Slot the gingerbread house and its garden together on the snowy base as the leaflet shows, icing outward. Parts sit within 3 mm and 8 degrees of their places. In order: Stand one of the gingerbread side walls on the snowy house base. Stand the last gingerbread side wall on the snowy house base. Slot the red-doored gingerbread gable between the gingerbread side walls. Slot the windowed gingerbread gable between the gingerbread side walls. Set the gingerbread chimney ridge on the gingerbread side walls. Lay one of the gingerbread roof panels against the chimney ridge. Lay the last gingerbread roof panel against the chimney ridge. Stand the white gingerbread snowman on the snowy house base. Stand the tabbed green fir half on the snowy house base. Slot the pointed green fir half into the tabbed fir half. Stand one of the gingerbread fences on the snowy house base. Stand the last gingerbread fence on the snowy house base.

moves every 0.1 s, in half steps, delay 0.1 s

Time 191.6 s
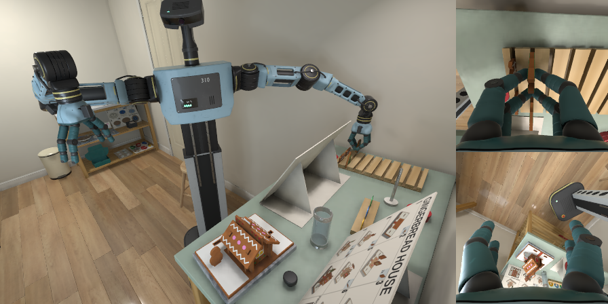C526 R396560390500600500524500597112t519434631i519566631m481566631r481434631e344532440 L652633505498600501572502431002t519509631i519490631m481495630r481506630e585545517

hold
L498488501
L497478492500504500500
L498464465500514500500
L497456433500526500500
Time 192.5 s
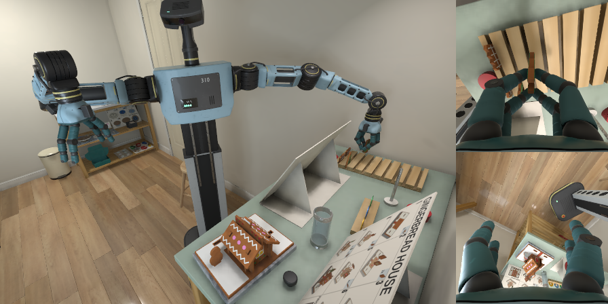C526 R396560390500600500524500597112t519434631i519566631m481566631r481434631e344532440 L652625484498600501546502411002t519508631i519490631m481495630r481506630e586544510

L465492353499592498500
L453492355497598499500
L440490362497602499500
L429486366497602499500
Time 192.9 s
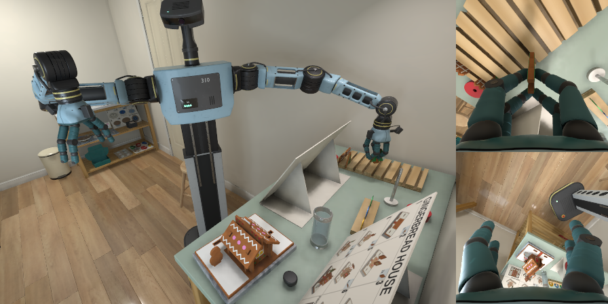C526 R396560390500600500524500597112t519434631i519566631m481566631r481434631e344532440 L645624459500600501492501400002t519508631i519490631m481495630r481506630e585545500

L418482372498600501500e494482460
L410478377498596501500e495482462
L402474386498590501500
L397472390500584500500
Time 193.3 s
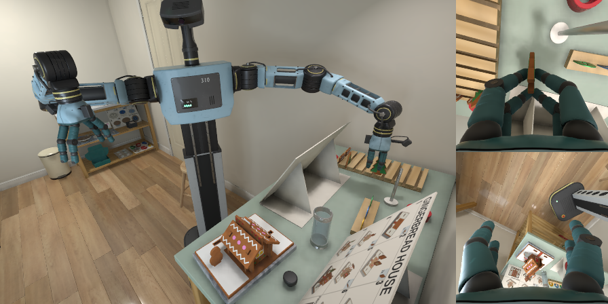C526 R396560390500600500524500597112t519434631i519566631m481566631r481434631e344532440 L632620438501600501439501420002t519508631i519490631m481495630r481506630e585542494

L394468393500574500500
L392464398500562500500
L391460401498548501500
L389458402499536503500
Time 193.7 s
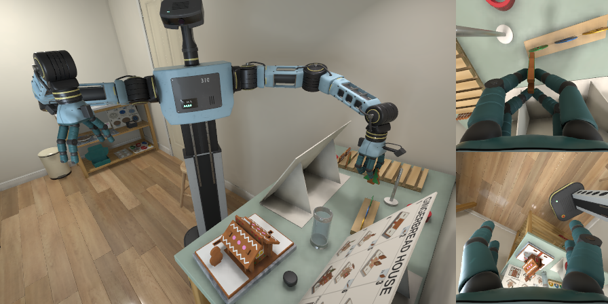C526 R396560390500600500524500597112t519434631i519566631m481566631r481434631e344532440 L614615419502600500414502449002t519508631i519490631m481495630r481506630e583540487

L387456404501522502500
L388456406500512500500
L384454407500508500500
L384456412500506500500e458482424
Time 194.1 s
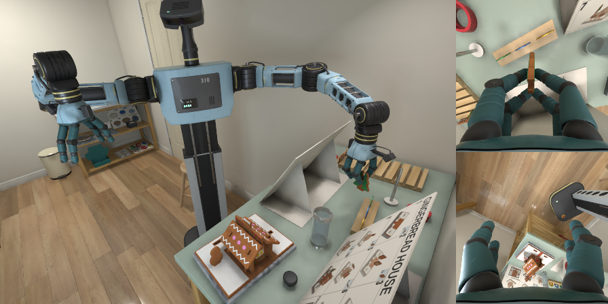C526 R396560390500600500524500597112t519434631i519566631m481566631r481434631e344532440 L595608403501600501409502459002t519508631i519490631m481495630r481506630e579538476

L379458416500512500500e452478426
L376462421500518500500
L370468427500534500500
L364478434500550500500
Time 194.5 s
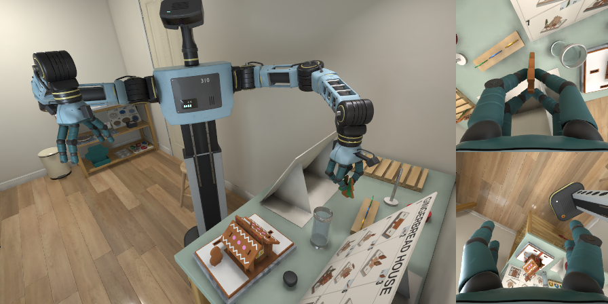C526 R396560390500600500524500597112t519434631i519566631m481566631r481434631e344532440 L575601388502600501405502469002t519508631i519490631m481495630r481506630e571534464

L359492448499568498500
L356508464499584498500
L357528485499596498500
L361546503500604500500
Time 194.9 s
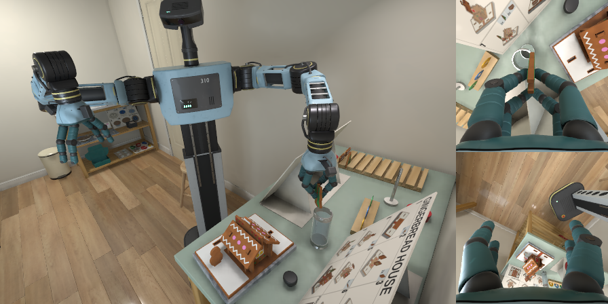C526 R396560390500600500524500597112t519434631i519566631m481566631r481434631e344532440 L551602380504600500401504513002t519508631i519490631m481495630r481506630e563535455

L374564517500604500500
L392578524498598501500
L418586525499586503500
L442590523499570503500
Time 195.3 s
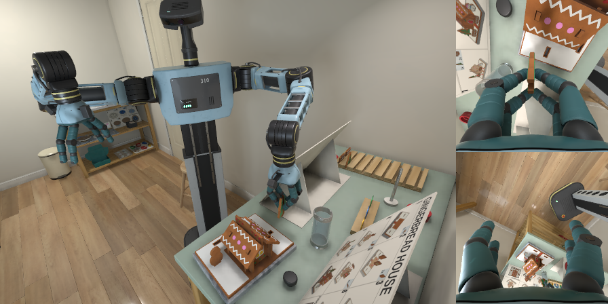C526 R395560390500600500524500597112t519434631i519566631m481566631r481434631e344532440 L531614383504600498424504565002t519508631i519490631m481495630r481506630e559540452

L467584516501546502500
L487576511
L498560505
L501548504
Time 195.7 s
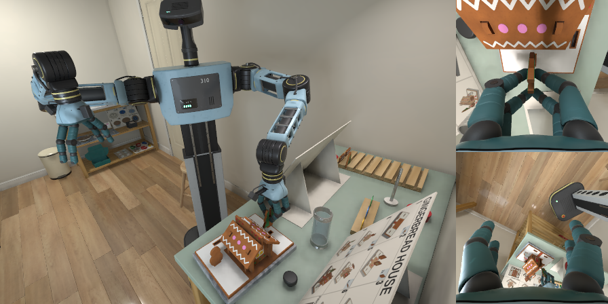C526 R396560390500600500524500597112t519434631i519566631m481566631r481434631e344532440 L527627384503600498439503579002t519508631i519490631m481495630r481506630e557546451

L501532504
L503520503
hold
hold
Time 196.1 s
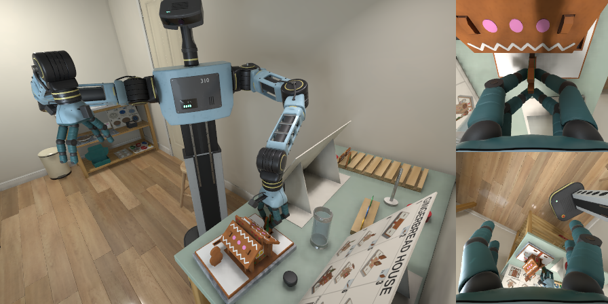C526 R395560390500600500524500597112t519434631i519566631m481566631r481434631e344532440 L527632384503600498439503579002t519508631i519490631m481495630r481506630e556548451

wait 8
L503498503
hold
hold
L501500504
hold
hold
L499500504501498502500
L498500505
